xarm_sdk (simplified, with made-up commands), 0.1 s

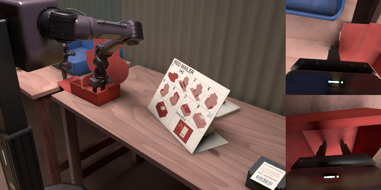R 399 7 16, 1 20 -98, -100 2 0, 44. L 410 339 20, -1 0 -100, -2 -100 0, 0. Base. Camera -517 -1087 724, 69 57 -45, 64 -77 1
right.set_servo_cartesian([398.8, 7.0, 16.4, -179.9, 11.6, -91.1])
right.set_gripper_position(343)
left.set_servo_cartesian([410.4, 338.8, 20.3, 179.9, 0.3, -1.3])
left.set_gripper_position(0)
base.move(0.0, 0.0, 0.0)

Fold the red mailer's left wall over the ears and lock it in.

right.set_servo_cartesian([399.0, 6.7, 6.9, -179.8, 11.7, -91.0])
left.set_servo_cartesian([411.1, 333.3, 16.3, 179.9, 0.2, -1.3])
left.set_gripper_position(5)
base.move(0.1, 0.1, 0.0)
